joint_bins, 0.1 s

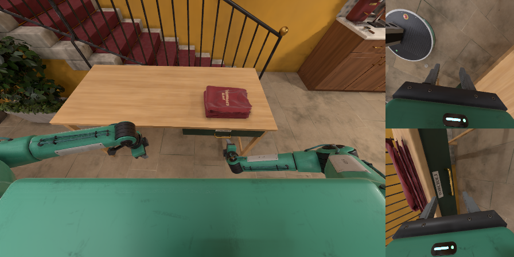R joints 42 43 -108 100 -26 -65 26, 498 -234 807, 81 -3 -58, -59 -1 -81, 65. L joints 52 61 -85 131 53 -79 5, 381 250 985, 7 0 -100, 93 37 6, 50. Torso joints 831. Base. Head 0 57. Camera 124 1 1608, 54 0 -84, 0 -100 0

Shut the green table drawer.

127 133 127 139 127 122 125 159 128 128 128 128 128 128 128 116 128 128 128 128 128 128
